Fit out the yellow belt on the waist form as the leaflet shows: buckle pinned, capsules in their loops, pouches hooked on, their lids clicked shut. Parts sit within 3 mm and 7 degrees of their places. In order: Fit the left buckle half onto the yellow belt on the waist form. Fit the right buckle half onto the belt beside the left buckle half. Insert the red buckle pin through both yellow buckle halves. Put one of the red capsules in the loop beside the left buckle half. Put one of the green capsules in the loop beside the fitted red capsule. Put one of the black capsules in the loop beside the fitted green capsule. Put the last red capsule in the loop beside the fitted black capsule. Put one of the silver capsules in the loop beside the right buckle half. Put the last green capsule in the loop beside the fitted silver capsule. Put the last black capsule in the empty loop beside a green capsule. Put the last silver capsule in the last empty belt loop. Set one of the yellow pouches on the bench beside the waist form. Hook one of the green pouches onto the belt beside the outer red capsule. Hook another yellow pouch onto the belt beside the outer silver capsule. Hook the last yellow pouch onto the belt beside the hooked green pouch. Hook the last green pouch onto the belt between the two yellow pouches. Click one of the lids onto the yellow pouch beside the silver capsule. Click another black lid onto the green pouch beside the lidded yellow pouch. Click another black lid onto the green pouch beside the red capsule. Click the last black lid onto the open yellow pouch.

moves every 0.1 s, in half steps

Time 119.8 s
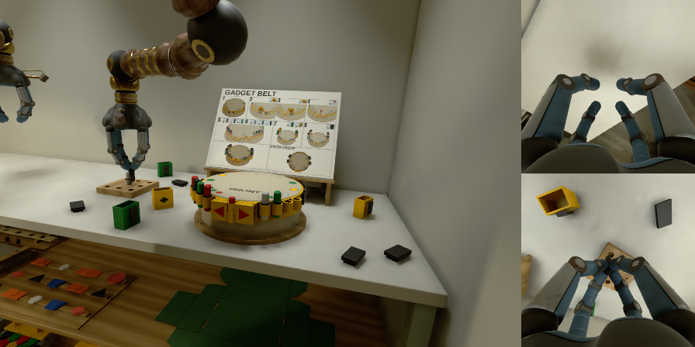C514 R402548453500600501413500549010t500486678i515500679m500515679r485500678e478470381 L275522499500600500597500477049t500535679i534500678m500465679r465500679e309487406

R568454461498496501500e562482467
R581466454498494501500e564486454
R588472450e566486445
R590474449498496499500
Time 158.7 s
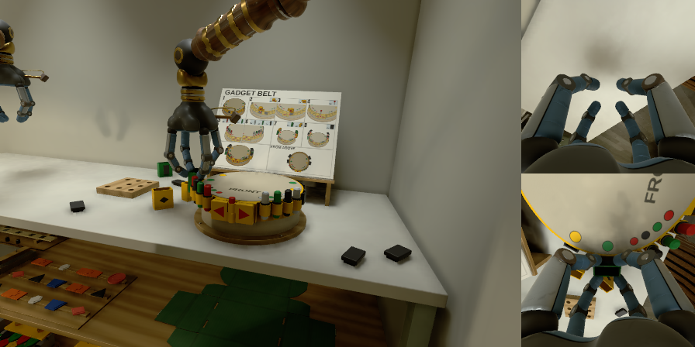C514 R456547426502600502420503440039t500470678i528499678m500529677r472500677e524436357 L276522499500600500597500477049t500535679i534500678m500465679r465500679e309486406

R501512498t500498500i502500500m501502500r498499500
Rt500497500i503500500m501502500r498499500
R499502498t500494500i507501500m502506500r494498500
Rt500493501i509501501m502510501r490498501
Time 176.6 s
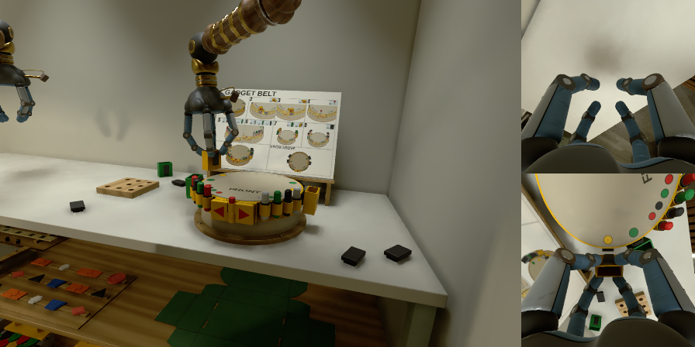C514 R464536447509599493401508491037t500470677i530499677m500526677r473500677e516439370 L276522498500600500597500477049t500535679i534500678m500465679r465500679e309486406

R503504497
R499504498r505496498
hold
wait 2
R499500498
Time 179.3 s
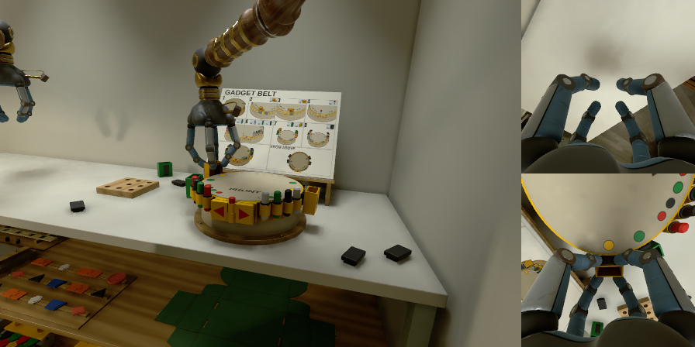C514 R465545446508599493400507493036t500471677i530499677m500527677r473500677e515443368 L276522499500600500597500477049t500535679i534500678m500465679r465500679e309486406

R499524496t500499500i501500500m500501500r499500500
R501518498t500498500i501500500r499500500
R501512498t500498500i502500500m501502500r498499500
Rt500498500i503500500m501503500r498499500
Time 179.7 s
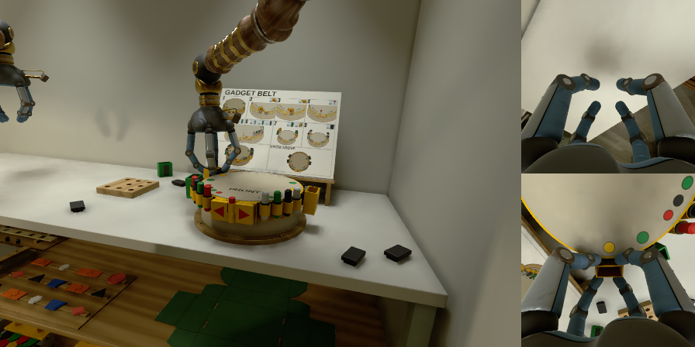C514 R465549446508599493400507493040t500469677i531499677m499528677r471502677e514445368 L276522499500600500597500477049t500535679i534500678m500465679r465500679e309486406

Rt500494500i506500500m502508500r492498500
Rt500492501i506501501m502511501r489498501
Rt500493502i506501502m501512502r488498502
Rt500494502m500506502r494499502
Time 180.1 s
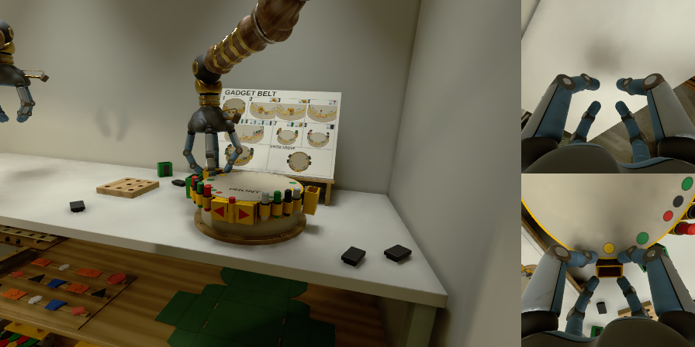C514 R465549446508599493400507493057t500462677i537499677m501539678r461500678e514445368 L276522499500600500597500477049t500535679i534500678m500465679r465500679e309486406

Rt500495502i504501502m500502501r499500501
Ri504501501
R496492499t500497501i505501501
R493484504i504501501e499490513
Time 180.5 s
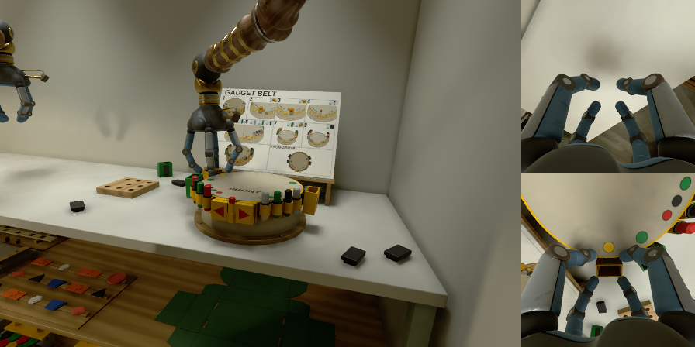C514 R465548446508599493400507493064t500457679i541500679m501541679r459500679e514445368 L276522499500600500597500477049t500535679i534500678m500465679r465500679e309486406

R482476517t500501500i501500501e491488527
R467474533t500502500i499500500e478492543
R450482554t500502500e460498562
R438492570502502501500e445502574
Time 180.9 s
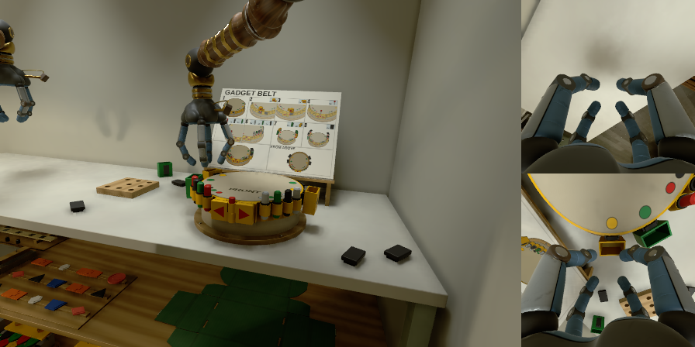C514 R456544456507599493400507494062t500459679i541501679m501541679r460500679e509443376 L276522498500600500597500477049t500535679i534500678m500465679r465500679e309487406

R431498576504504501500
R431500576507508502500
R429500575511512503500
R429502576513514503500
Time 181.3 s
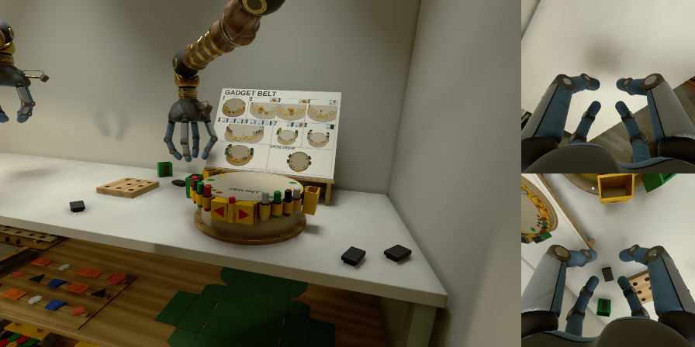C514 R441544474505600497400505501062t500459679i541501679m501541679r460500679e496445391 L276522499500600500597500477049t500535679i534500678m500465679r465500679e309487406

R431502576516516504500e433506553
R431502576516518504500e434502548
R432500578515516502500e428502548
R431502576515514502500e421502547
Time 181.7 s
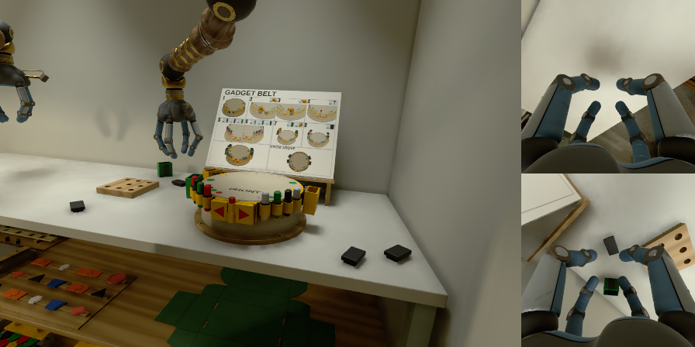C514 R425545492503600506401502514062t500459679i541501679m501541679r460500679e480446402 L276522499500600500597500477049t500535679i534500678m500465679r465500679e309487406

R431502576513512503500e412496550
R431502576511508501500
R434502573508504500500
R441506567
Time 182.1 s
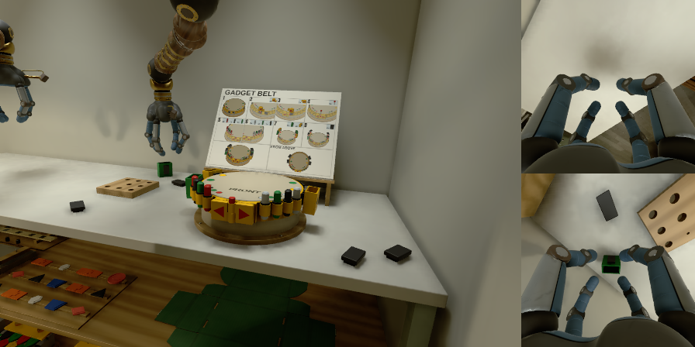C514 R410546509503599510402501519062t500459679i541501679m501541679r460500679e459444413 L275522499500600500597500477049t500535679i534500678m500465679r465500679e309487405

R456512553
R470516535
R486514516
R499510502
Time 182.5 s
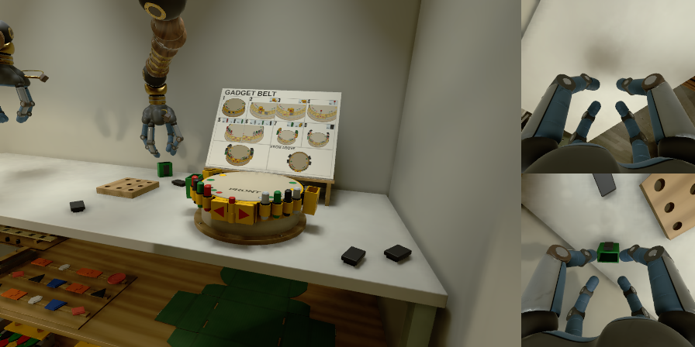C514 R403550516503599511402501519062t500459679i541501679m501541679r460500679e441443418 L275522499500600500597500477049t500535679i534500678m500465679r465500679e309487405

R506504498
hold
hold
hold
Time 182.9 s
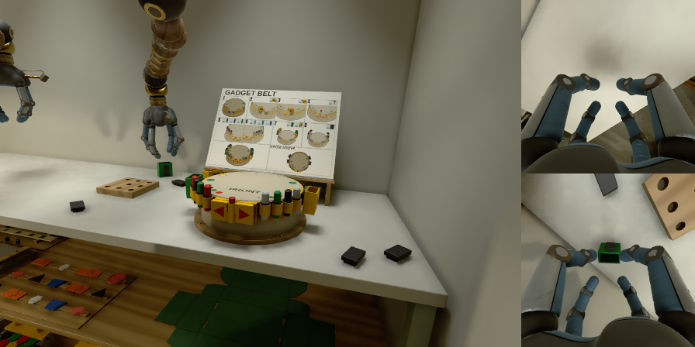C514 R404551517503599512402501519062t500459679i541501679m501541679r460500679e440443418 L276522499500600500597500477049t500535679i534500678m500465679r465500679e309487405

hold
hold
R502496493
hold
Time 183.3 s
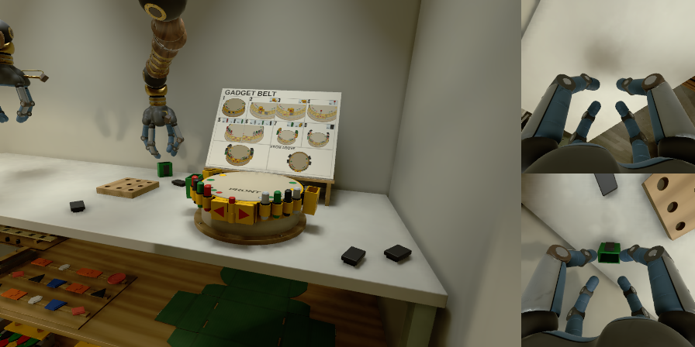C514 R404550516503599512402501519062t500459679i541501679m501541679r460500679e441443417 L275522499500600500597500477049t500535679i534500678m500465679r465500679e309487406

R502496493
hold
hold
R501502498
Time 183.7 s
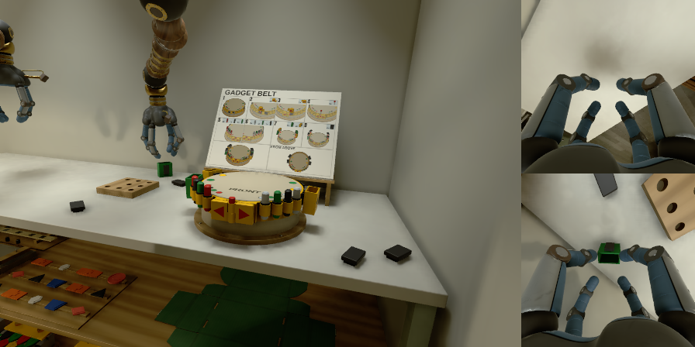C514 R404551516503599512402501519062t500459679i541501679m501541679r460500679e441443417 L275522499500600500597500477049t500535679i534500678m500465679r465500679e309487405

R503510497
R503520495
R505526495
R503530495
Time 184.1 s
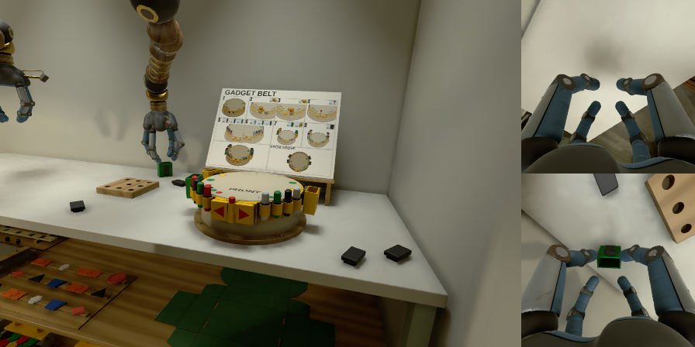C514 R404556517503599511402500519062t500459679i541501679m501541679r460500679e437444417 L275522499500600500597500477049t500535679i534500678m500465679r465500679e309487405

R503530495
R501524496
R502518493t500504500i497499500m499497500r503500500
R502510493t500506500i495499500m499495500r505500500
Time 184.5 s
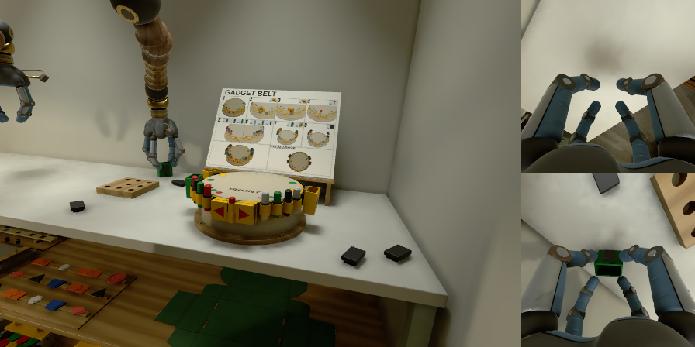C514 R404562517503599511402500519059t500461679i540500679m500540679r461500679e426445417 L275522499500600500597500477049t500535679i534500678m500465679r465500679e309487405

R504504493t500506500i495500500
Rt500506500i495500500m500495500r505500500
R501494489t500506500i495500500m500495500r505500500
Rt500506500i495500500m500495500r505500500
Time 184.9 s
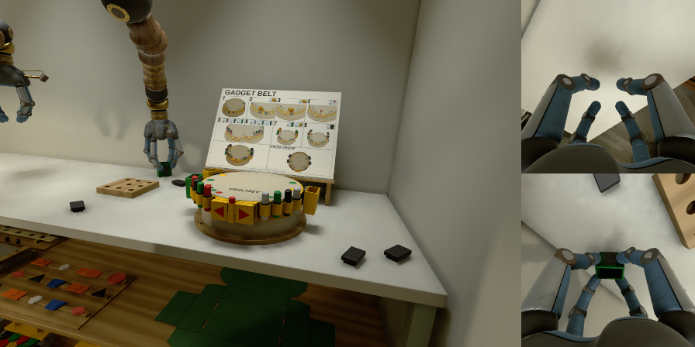C514 R404563517503599512402501519046t500468680i534500679m500534679r466500679e421445417 L275522499500600500597500477049t500535679i534500678m500465679r465500679e309487405

Rt500501499i494500500m500495500r500500499
Rt500503498i497500498m500497498r504499498
Rt500506497i493500496m501493496r509499496
Rt500509497i489501495m501490495r514499495
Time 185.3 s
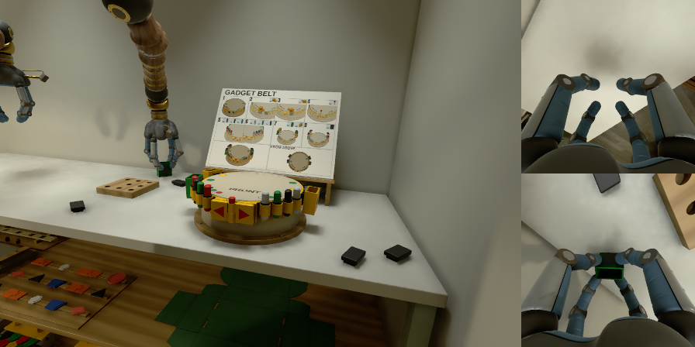C514 R404563517503599512402501519041t500470679i532499678m499531678r467500678e422445417 L275522499500600500597500477049t500535679i534500678m500465679r465500679e309487405

Rt500509496i489501495m501490496
R502486491501502502500i489501495
R501476489t500507497i489501495
R505462486500506500500m501493497
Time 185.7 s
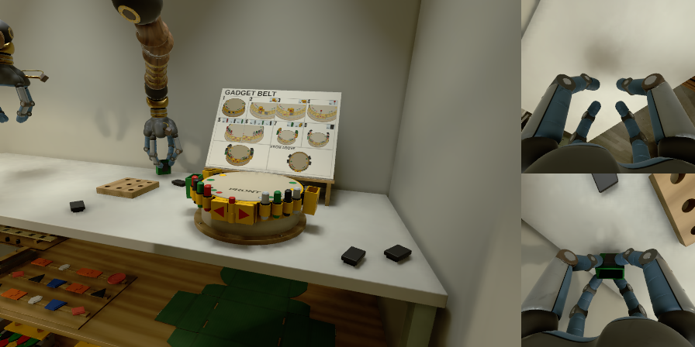C514 R404560517503599512402500521036t500473678i531500678m500529677r469501678e427445417 L275522499500600500597500477049t500535679i534500678m500465679r465500679e309487405

R509448481500510500500e575490503
R512442476500512500500e579486500
R519448462501516502500e583494493
R522458449499520502500
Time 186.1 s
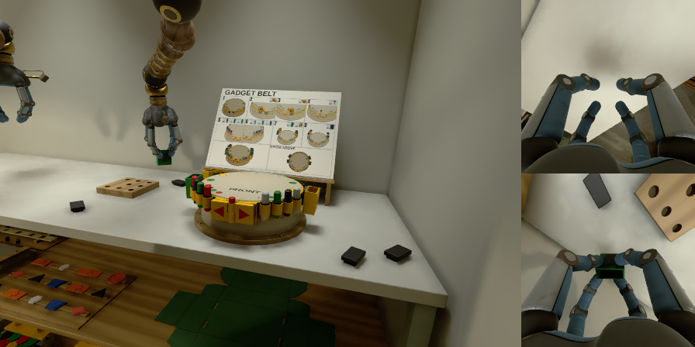C514 R407549511504599513405500532035t500473678i530500678m500529677r470501678e449444415 L275522499500600500597500477049t500535679i534500678m500465679r465500679e309487406

R530466434498522501500
R539474420498526501500
R546480407498530501500t500505498m501494498r510497496e587520454
R547480403496532501500e582518450
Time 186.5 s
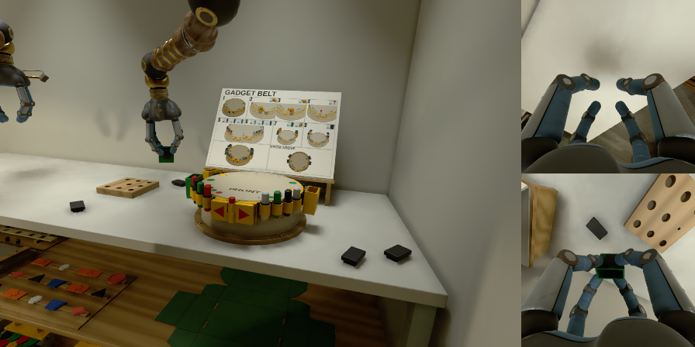C514 R416543493507599512414500551035t500473678i530500678m500528677r470501678e471448406 L275522499500600500597500477049t500535679i534500678m500465679r465500679e309487406

R547480405496532501500e573520446
R547482405496532501500e565522442
R545482403498532501500e560522437
R545482403498530499500
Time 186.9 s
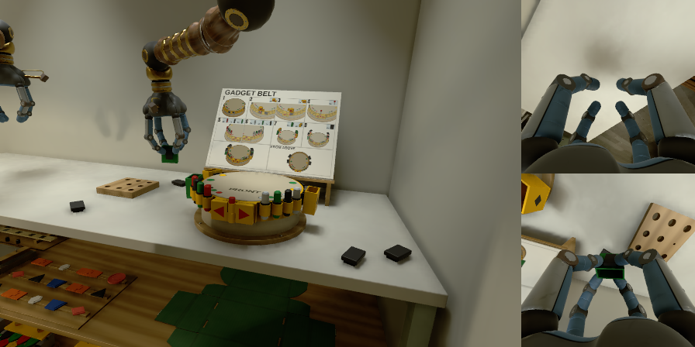C514 R426539472508599510428499570035t500473678i530500678m500528677r470500678e489453391 L276522499500600500597500477049t500535679i534500678m500465679r465500679e309487406

R545482403496530499500
R547482405496532501500
R548482407498532501500e543518429
R548482407498532499500e539514430
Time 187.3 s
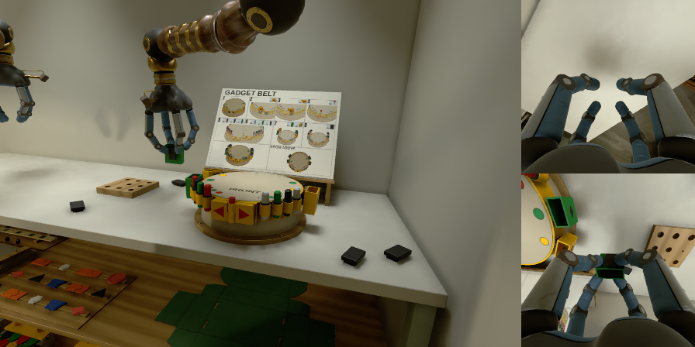C514 R435535454509599508444498583035t500473678i530500678m500528677r470500678e501458373 L276522499500600500597500477049t500535679i534500678m500465679r465500679e309486406

R557484417496532499500e536512431
R567486433496532499500
R580488452496532499500
R593492469498532499500
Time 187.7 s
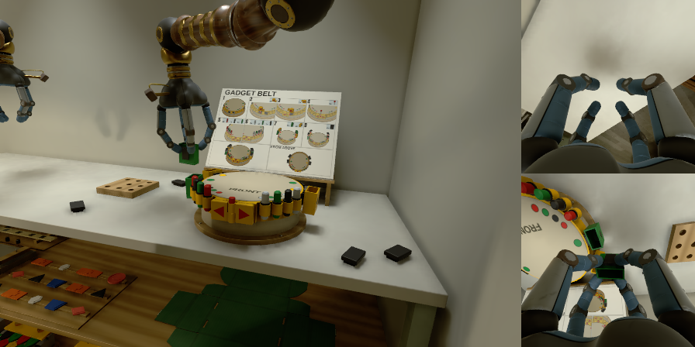C514 R449532439511599505466499594035t500473678i530500678m500528677r470500678e509460356 L276522498500600500597500477049t500535679i534500678m500465679r465500679e309486406

R603494481498532499500e528492449
R604492485498530501500e528488456
R604492487498530501500e522490457
R606492487499532498500e517492461
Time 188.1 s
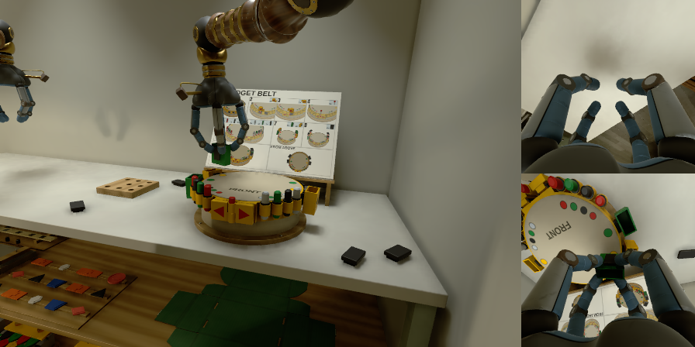C514 R476530435512599501493500600035t500473678i530500678m500528677r470500678e515459343 L276522499500600500597500477049t500535679i534500678m500465679r465500679e309487406

R604492485499532498500i489500496m501495498r509496496e515492463
R604492485499532498500e514490467
R604490487499530498500e514490474
R604490487500530500500e512490476
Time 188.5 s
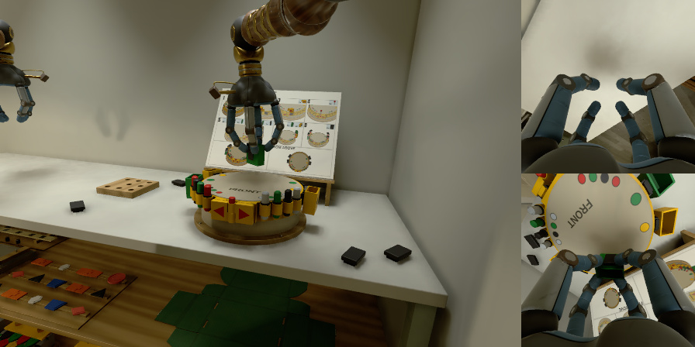C514 R496529433512599498514500599035t500473678i530499678m500528677r470500678e518457334 L276522498500600500597500477049t500535679i534500678m500465679r465500679e309487406

R604492487500532500500e511490480
R602492488499532498500e509488487
R598494487499530498500e508488492
R592496486501528498500e507490494
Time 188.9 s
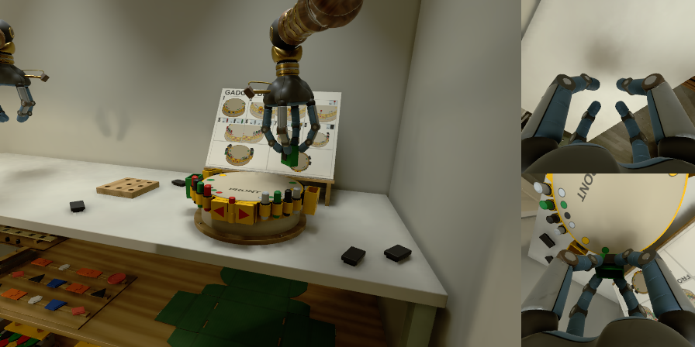C514 R519528430511599495537501593035t500473678i530499678m500528677r470500678e521454329 L276522499500600500597500477049t500535679i534500678m500465679r465500679e309486406

R576506488501526498500e504496499
R554518492499520498500
R530528494499514498500
R510532497501510498500
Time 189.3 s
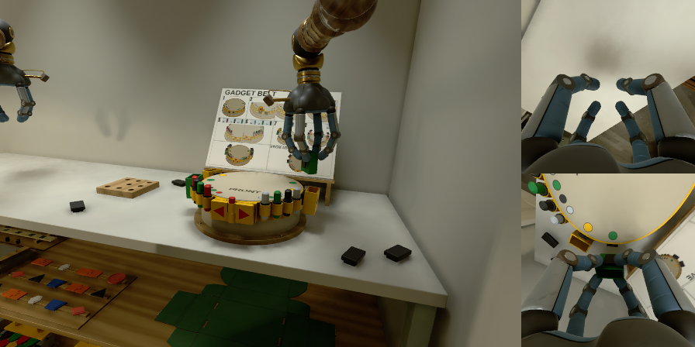C514 R533533428510599493553501585035t500473678i529499678m500528677r470500678e521455329 L276522499500600500597500477049t500535679i534500678m500465679r465500679e309487406

R499528498501506498500
R498518499499504498500
R498508499
R496502499502500499500
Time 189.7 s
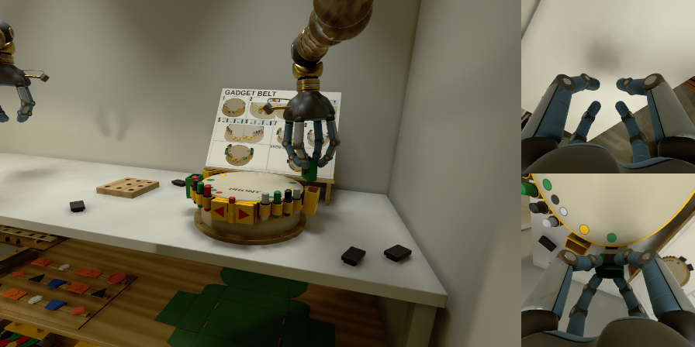C514 R533537428510599493555501584035t500473678i529499678m500528677r470500678e519457329 L276522499500600500597500477049t500535679i534500678m500465679r465500679e309487406

R497498497t500506497i490501495m502496498
hold
hold
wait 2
R496498499
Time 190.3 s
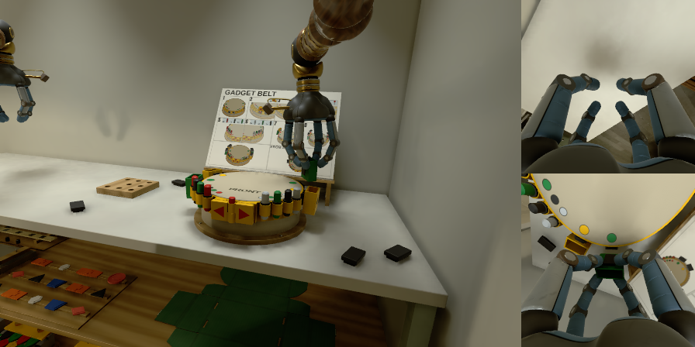C514 R533537428510599493555500584035t500473678i529499677m500528677r470500678e519457329 L276522499500600500597500477049t500535679i534500678m500465679r465500679e309487406

R494498502
R494498502
hold
hold
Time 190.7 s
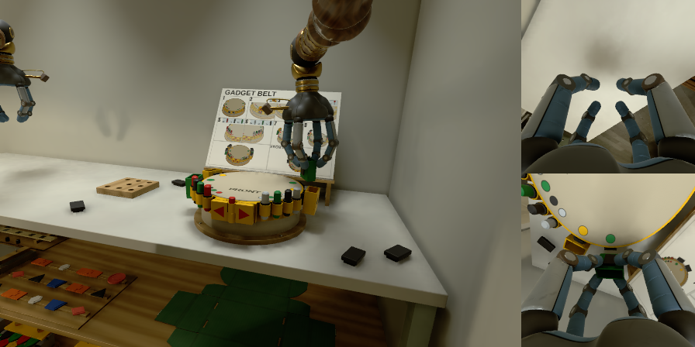C514 R532537429510599493555500584035t500473678i529499677m500528677r470500678e519457329 L276522499500600500597500477049t500535679i534500678m500465679r465500679e309487406

R498498499500504500500
R498502499500506500500
R495504497498510499500
R495506497498512499500
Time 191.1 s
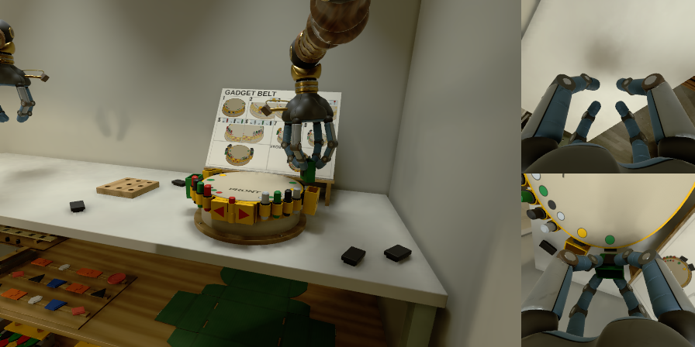C514 R532538429510599492560501580035t500473678i529499677m500528677r470500678e518458330 L276522498500600500597500477049t500535679i534500678m500465679r465500679e309487406

R498510499499510498500
R498512499500506500500
R495512497500502500500
R495512497
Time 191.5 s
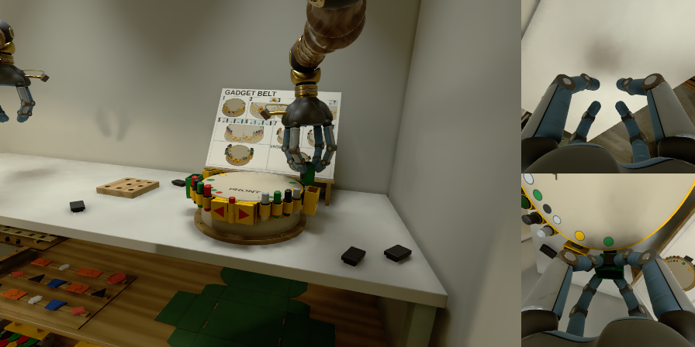C514 R532540429510599491563501578034t500474677i529500677m499528677r470500678e517460331 L276522498500600500597500477049t500535679i534500678m500465679r465500679e309487406

R493516496e498500509
R493522496
R497520497i493501497m503497499r510496495
R495520497
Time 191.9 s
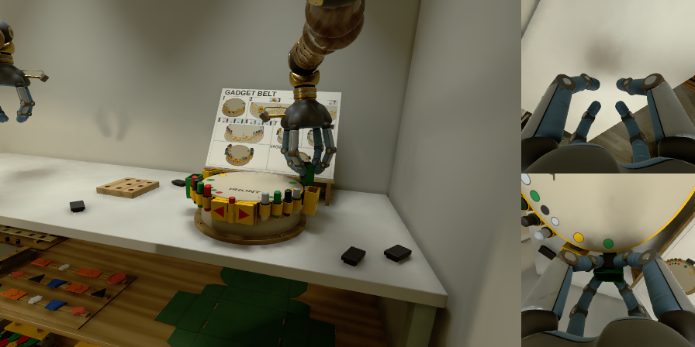C514 R532542429510599491563500578033t500475677i527500675m498528676r470501677e517459331 L276522498500600500597500477049t500535679i534500678m500465679r465500679e309486406

Ri494500499m502494498r509499497
hold
hold
Ri494500498r507497498
hold
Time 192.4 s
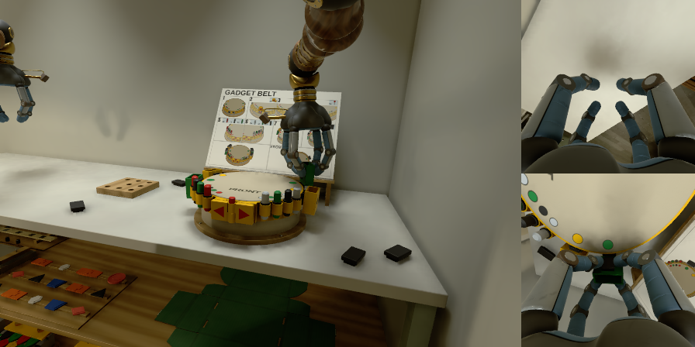C514 R531543429510599491563501578033t500475677i527500676m498527676r472502677e516460331 L276522499500600500597500477049t500535679i534500678m500465679r465500679e309486406

R497504497
R497496497
R497486497m503495498r507496497
R499476496
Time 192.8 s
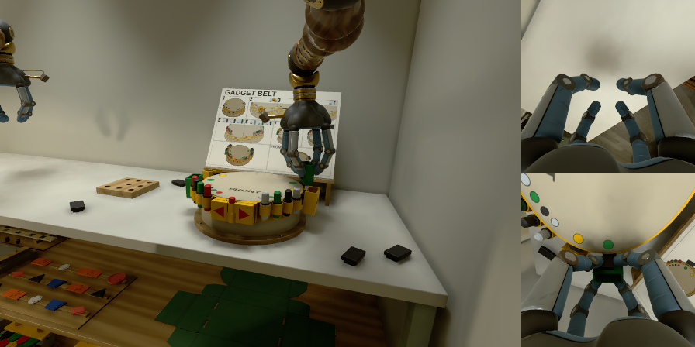C514 R531542429510599491563501578033t500474677i527500677m498527676r472502677e517460331 L276522499500600500597500477049t500535679i534500678m500465679r465500679e309486406

R499476496
R497482497
R498488499i492501496r506495497
hold
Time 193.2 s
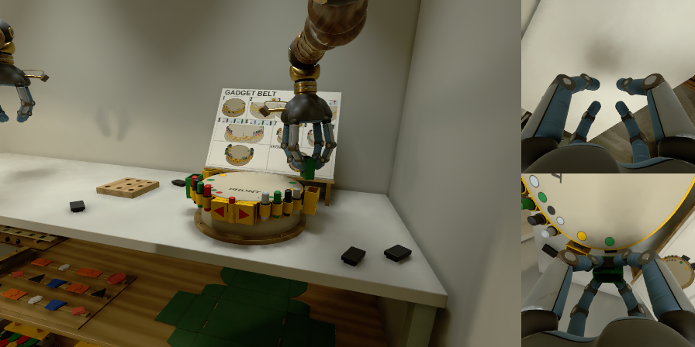C514 R531538428510599491563501578033t500474677i527500677m498527676r472502677e517459330 L276522498500600500597500477049t500535679i534500678m500465679r465500679e309486406

hold
hold
hold
R499492498m504496498r506495497
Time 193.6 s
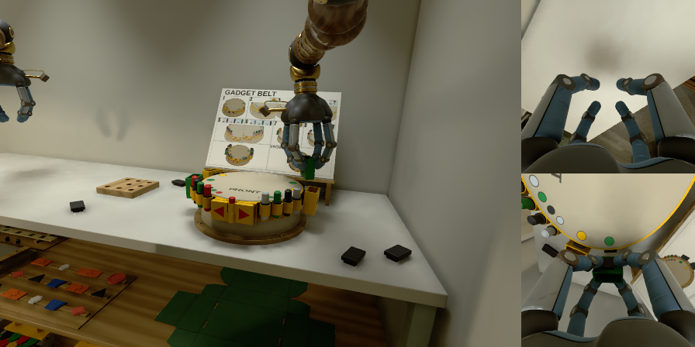C514 R531538428510599491563501578033t500474677i527500676m498527676r472501677e517459330 L276522499500600500597500477049t500535679i534500678m500465679r465500679e309486406

R504488499
R515496502498500501500
R528508505
R543528507498500501500e504488532
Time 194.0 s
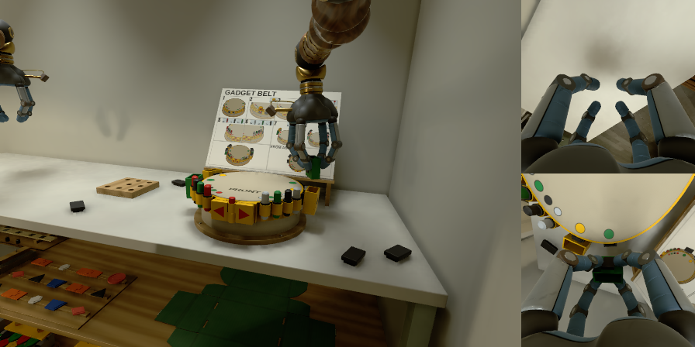C514 R537539430509599490563502578033t500474677i527499676m498526676r472501677e518457333 L276522498500600500597500477049t500535679i534500678m500465679r465500679e309486406

R556548508496500501500e501488543
R560560509497500503500e493494553
R560562509496500501500m504497499r506494498e489496559
R552562507498500501500e487498559
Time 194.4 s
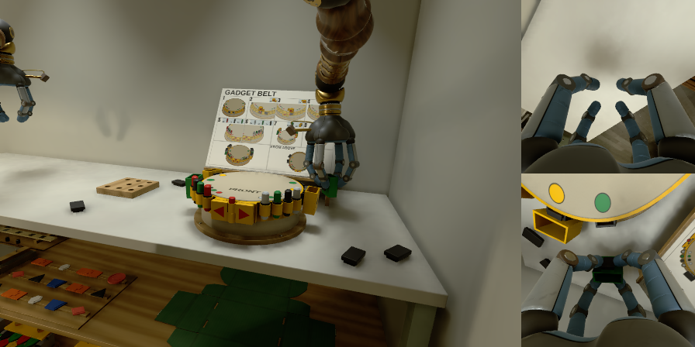C514 R550553432507599486563507578033t500474677i527500676m498527676r472501677e517455343 L276522499500600500597500477049t500535679i534500678m500465679r465500679e309486406

R539558506
R523550502501500498500
R508540500
R499528498
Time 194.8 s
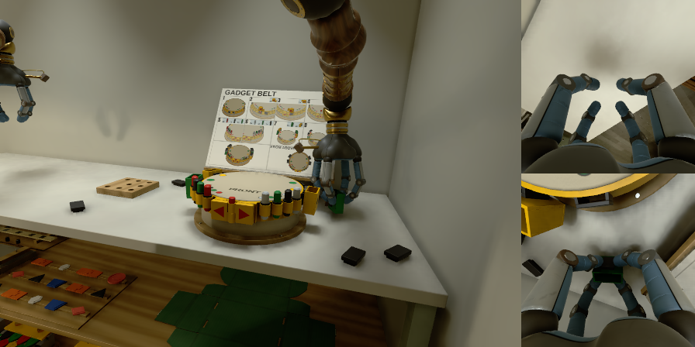C514 R555564433507599485563507577033t500474678i527500676m498527676r472501677e514457351 L276522499500600500597500477049t500535679i534500678m500465679r465500679e309487406

R498518499
R498510499
R498506499t500505498i494501497m504498499r504496498
Rt500502499i498500499m501499500r501499499
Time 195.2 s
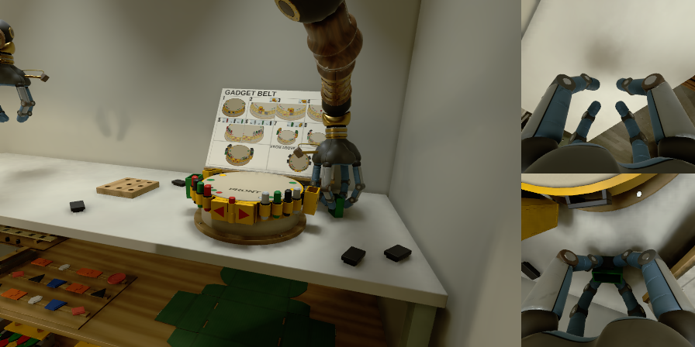C514 R555566433507599486563507578033t500473678i527499676m498526676r471501677e512458352 L276522498500600500597500477049t500535679i534500678m500465679r465500679e309487406

Rt500499500i501500500m500501500r499500500
Rt500499500i502500500m500502500r499500500
Rt500498500i502501500m501503500r499499500
Rt500498500i503501501r498499500
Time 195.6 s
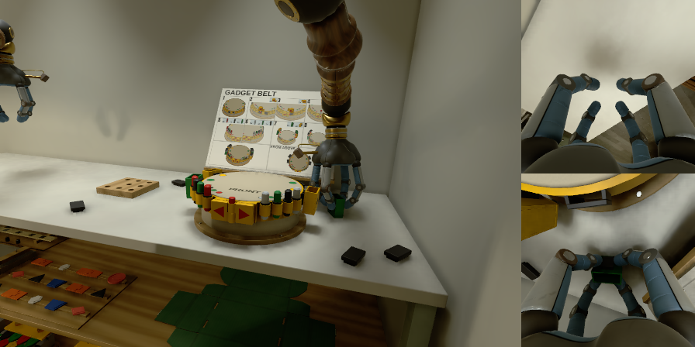C514 R555566433507599486563506578037t500471678i529499676m497528676r469502678e512458352 L276522499500600500597500477049t500535679i534500678m500465679r465500679e309487406

Rt500493500i507501501m502507501r494499500
Rt500485500i516501502m502516502r486498501
Rt500486500m502515502r486499501
Rt500493501i508500502m501508502r493499501
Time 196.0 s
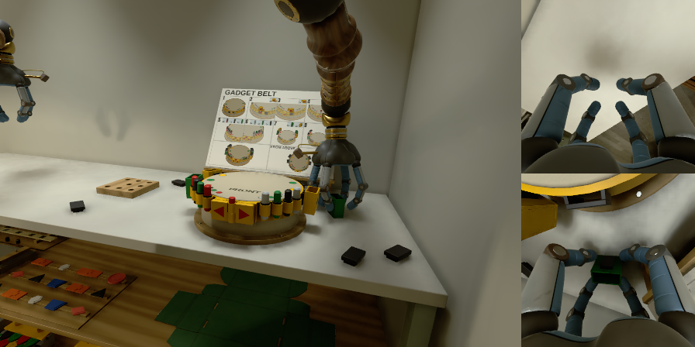C514 R555566433507599486563506578067t500456678i543500678m499543678r456500678e512458352 L276522499500600500597500477049t500535679i534500678m500465679r465500679e309487406

Ri501500501m501502501
hold
Rr501500500
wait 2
R497486497
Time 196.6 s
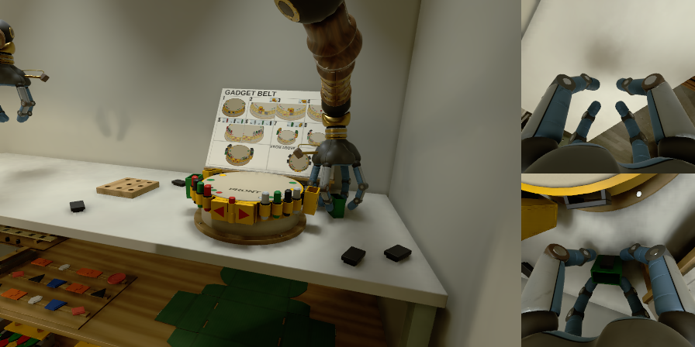C514 R555566433507599486563506578067t500457679i543500679m500544679r457500679e512458352 L276522499500600500597500477049t500535679i534500678m500465679r465500679e309487406

R497472497t500503500i497500500m500497500r502500500
R499454498503498503500t500503499i497500499m500496499r503500499
R499438498507496504500t500506498i492500497m500492497r508500498e523482471
R499430496512494507500t500501500i499500500m500499500r500501500e526484456
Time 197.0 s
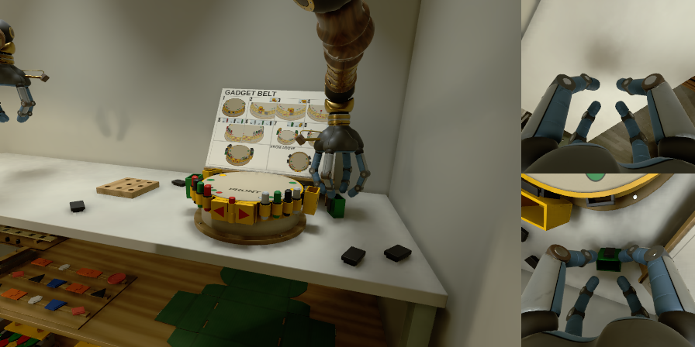C514 R555555433506599490561504579057t500461678i538500677m500538677r461500678e516456346 L276522499500600500597500477049t500535679i534500678m500465679r465500679e309487406

R499436496515492510500t500502499i497500499m500497499r503500499e517490456
R499456496515492509500t500499501i502500501m500502501r498500501e510494468
R499478498510494508500t500499501i502500501m500501501
R498498501505498505500
